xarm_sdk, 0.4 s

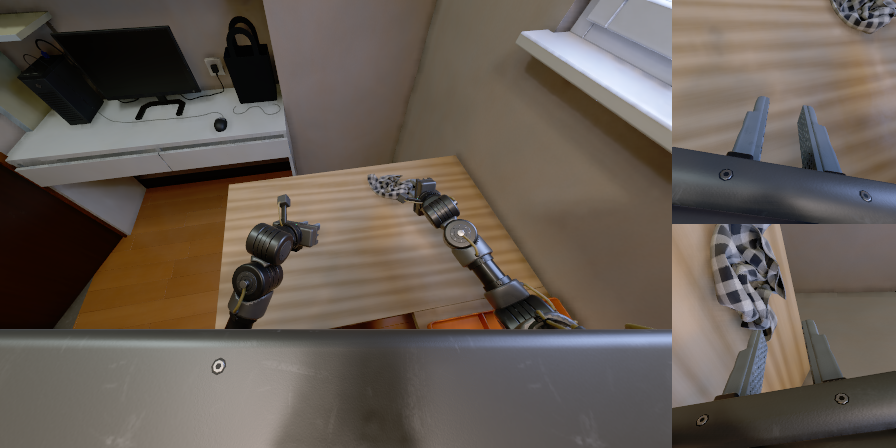R 652 -275 137, 86 5 -50, 50 8 86, 34. L 464 74 179, 64 -30 -71, -29 -95 14, 28. Base. Head 0 58. Camera 119 0 744, 53 0 -85, 0 -100 0
right.set_servo_cartesian([651.6, -275.4, 136.6, 120.2, 2.5, 94.8])
right.set_gripper_position(261)
left.set_servo_cartesian([463.8, 73.9, 179.3, 168.7, -44.0, -9.2])
left.set_gripper_position(217)
base.move(0.0, 0.0, 0.0)
head.move(0.0, 58.1)

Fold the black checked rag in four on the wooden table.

right.set_servo_cartesian([708.4, -272.2, 103.3, 120.2, 2.5, 94.8])
left.set_servo_cartesian([463.8, 73.9, 178.8, 168.7, -44.0, -9.2])
